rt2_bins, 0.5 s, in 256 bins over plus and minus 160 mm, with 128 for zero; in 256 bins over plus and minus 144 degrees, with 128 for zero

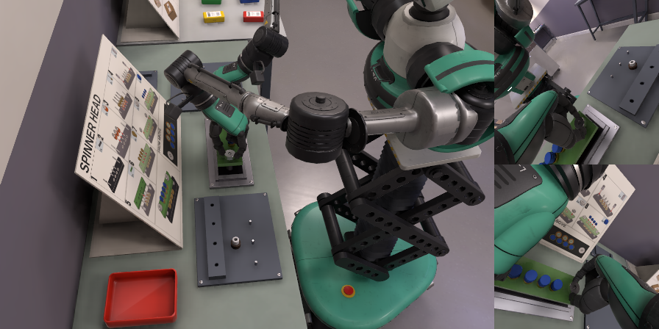R 472 -75 75, 1 0 -100, 97 -23 1, 10, tips 11 29 124, 16 63 126, 7 45 63, -10 43 56, -22 42 51. L 472 80 77, 1 -1 -100, 91 -41 1, 10, tips 17 -30 124, 15 -64 125, 6 -45 62, -11 -42 56, -22 -42 51. Base. Camera 522 783 808, -9 -67 -74, -99 11 2

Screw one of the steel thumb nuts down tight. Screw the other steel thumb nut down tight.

0 128 128 127 128 128 142 224 121 110 134 126 147 135 128 128 128 128 128 128 128 128 128 128 129 128 128 128 143 224 128 144 133 125 111 134 128 128 128 128 128 128 128 128 128 128 128 128
